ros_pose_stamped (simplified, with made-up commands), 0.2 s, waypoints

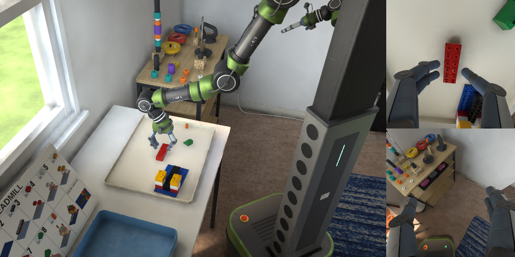R 512 -273 362, 72 1 -69, 1 -100 0, 126, tips 0 -75 146, 12 74 147, -12 74 147. L 278 562 51, 2 2 -100, -66 -75 -3, 41, tips 0 29 145, 12 -28 146, -12 -28 146. Base. Camera -880 1024 1166, 69 -36 -63, -44 -90 4
right_pose: {position: {x: 0.5118, y: -0.2727, z: 0.3618}, orientation: {x: -0.919, y: -0.006, z: -0.394, w: 0.002}}
right_gripper: {position: 0.1261}
right_thumb: {thumb_x: 0.0000, thumb_y: -0.0749, thumb_z: 0.1456}
right_index: {index_x: 0.0115, index_y: 0.0736, index_z: 0.1467}
right_middle: {middle_x: -0.0115, middle_y: 0.0736, middle_z: 0.1467}
left_pose: {position: {x: 0.2777, y: 0.5623, z: 0.0507}, orientation: {x: -0.936, y: 0.353, z: -0.004, w: 0.013}}
left_gripper: {position: 0.0407}
left_thumb: {thumb_x: 0.0000, thumb_y: 0.0295, thumb_z: 0.1455}
left_index: {index_x: 0.0115, index_y: -0.0282, index_z: 0.1461}
left_middle: {middle_x: -0.0115, middle_y: -0.0284, middle_z: 0.1463}
base: {forward: 0.0000, left: 0.0000, turn_left: 0.000}

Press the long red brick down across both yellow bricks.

right_pose: {position: {x: 0.5118, y: -0.2725, z: 0.3619}, orientation: {x: -0.919, y: -0.006, z: -0.394, w: 0.002}}
left_pose: {position: {x: 0.2773, y: 0.5612, z: 0.0353}, orientation: {x: -0.936, y: 0.353, z: -0.005, w: 0.013}}
left_gripper: {position: 0.0431}
left_thumb: {thumb_x: 0.0000, thumb_y: 0.0308, thumb_z: 0.1455}
left_index: {index_x: 0.0115, index_y: -0.0301, index_z: 0.1461}
left_middle: {middle_x: -0.0115, middle_y: -0.0297, middle_z: 0.1463}
base: {forward: 0.0002, left: -0.0001, turn_left: 0.000}
